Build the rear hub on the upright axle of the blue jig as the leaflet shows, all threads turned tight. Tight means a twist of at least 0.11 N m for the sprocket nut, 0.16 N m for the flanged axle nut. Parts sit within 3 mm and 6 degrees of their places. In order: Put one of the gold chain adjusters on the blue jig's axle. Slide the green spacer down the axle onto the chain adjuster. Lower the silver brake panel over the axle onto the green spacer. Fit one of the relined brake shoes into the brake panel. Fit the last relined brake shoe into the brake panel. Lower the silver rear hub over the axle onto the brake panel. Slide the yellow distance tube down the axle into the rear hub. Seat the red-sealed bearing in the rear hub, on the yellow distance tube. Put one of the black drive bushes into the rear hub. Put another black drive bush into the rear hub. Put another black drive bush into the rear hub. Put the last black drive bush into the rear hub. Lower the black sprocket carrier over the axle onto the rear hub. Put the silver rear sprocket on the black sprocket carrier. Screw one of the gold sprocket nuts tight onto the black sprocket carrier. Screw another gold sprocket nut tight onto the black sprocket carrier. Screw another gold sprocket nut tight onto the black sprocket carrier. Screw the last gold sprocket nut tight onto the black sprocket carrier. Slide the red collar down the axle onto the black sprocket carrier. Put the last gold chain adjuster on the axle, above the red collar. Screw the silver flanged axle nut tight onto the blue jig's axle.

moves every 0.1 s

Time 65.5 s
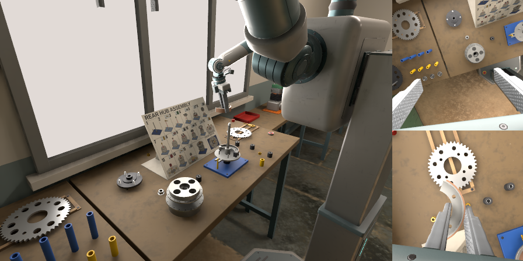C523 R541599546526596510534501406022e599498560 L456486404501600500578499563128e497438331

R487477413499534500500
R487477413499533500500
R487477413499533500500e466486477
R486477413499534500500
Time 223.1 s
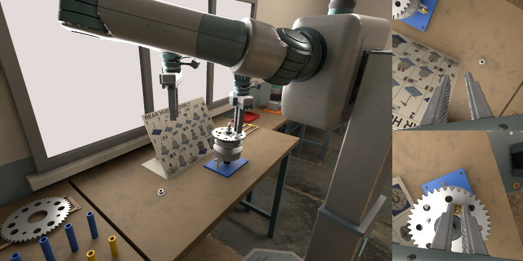C523 R546602480500600501520501402013e588531553 L477574448500600500488500401027e446487371

R502499500500576500500
R502499500500575500500
R502499500500575500500e505520497
R502499499500575500500
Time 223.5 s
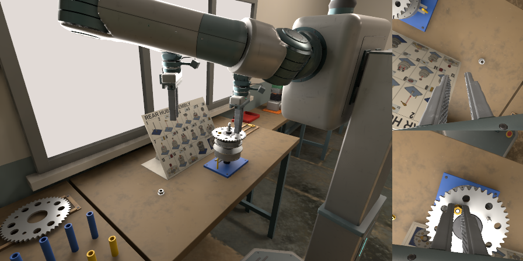C523 R546602480501600501440501420013e589538552 L477574448500600500488500401027e446487371

R502499500500567500500
R502499501500556500500
R501499503500546500500
R501499504500541500500
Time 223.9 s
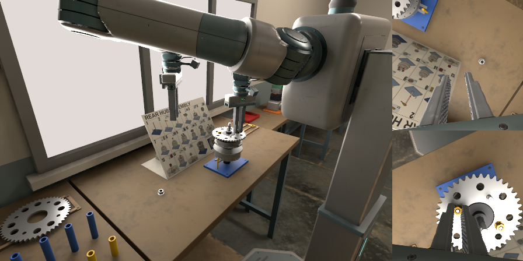C523 R546602480501600500403501476013e591544551 L477574448500600500488500401027e446487371

R501499505501531500500
R501499505501519500500
hold
R501499504501504500500
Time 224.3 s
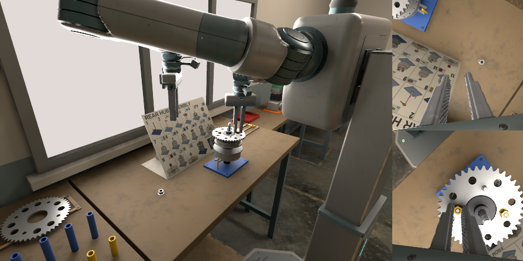C523 R546602480501600499400501502014e592546551 L477574447500600500488500401027e446487371

hold
hold
R501499501502501500510e495494500
R501498499502501500513e494495499
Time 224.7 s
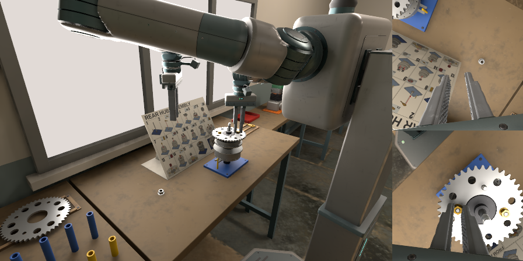C523 R546602481501600499400501504022e592546551 L477574448500600500488500401027e446487371

hold
R502497497500499500500
R502491502500493500500
R502485510500486500500e504481509
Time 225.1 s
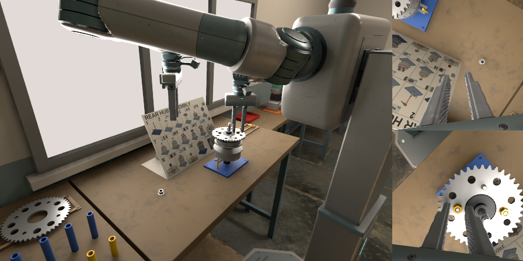C523 R546601480501600500400501502027e591545551 L477574448500600500488500401027e446487371

R501482527500472501500e513454521
R501484542500459500500e525446529
R500491554500450500500e535452530
R501498556499446500507e540469525
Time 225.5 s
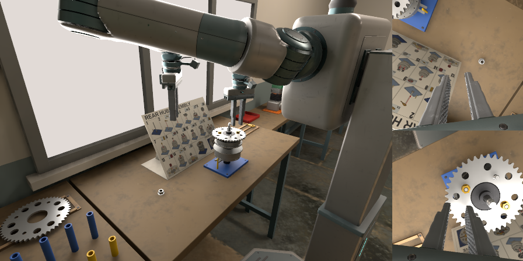C523 R546596492501600501407501464027e597530558 L477574448500600500488500401027e446487371

R501508556499445500500e540478521
R501517555500445501500e537486516
R500526554500444501500e535495513
R500533552500444501500e532503510
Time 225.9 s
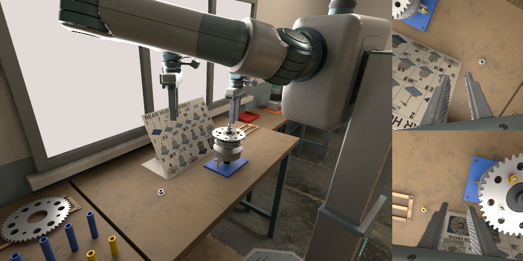C523 R546601510501600500445501417034e610525564 L477574448500600500488500401027e446487370

R501538550500443500500e527509507
R501542549500442500500e523511505
R501545548500442501500e518511503
R501547546500442501500
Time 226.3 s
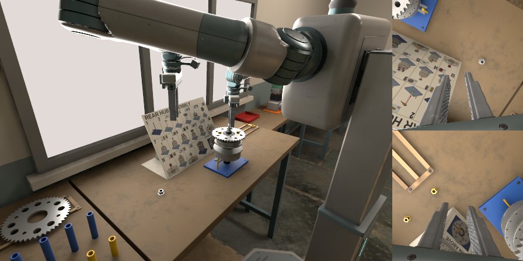C523 R546614526501600500506500400034e618527566 L477574448500600500488500401027e446487370

R501548543500443501500
R502548536501447501500
R501544527501455501500
R501534515501470501500
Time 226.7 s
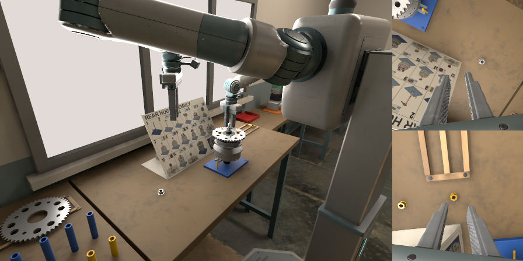C523 R546630539500600500562500421034e621532566 L477574448500600500488500401027e446488370

R501524507
hold
hold
hold
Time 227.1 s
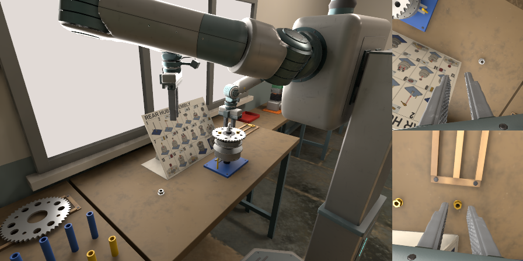C523 R546636541500600500572500430034e621535565 L477574448500600500488500401027e446488370

hold
R501508500500501500500
R501516500
R501521500
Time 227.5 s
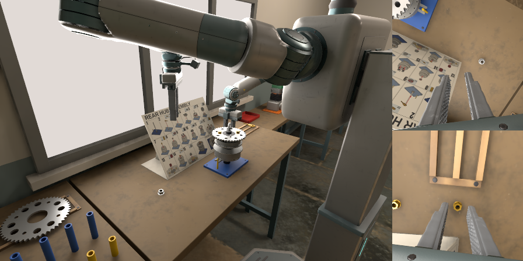C523 R546639541500600500571500430034e620537565 L477574448500600500488500401027e446488370

R501519500
R502513500
hold
R501501500
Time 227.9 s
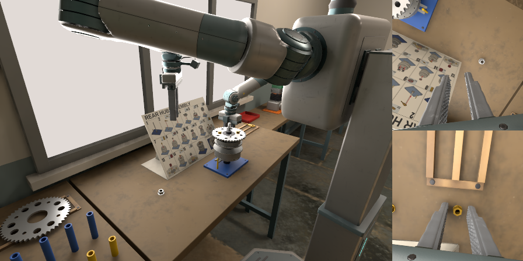C523 R546644541500600500571500430034e620540564 L477574448500600500488500401027e446488370

hold
R501499499500500500466
hold
hold
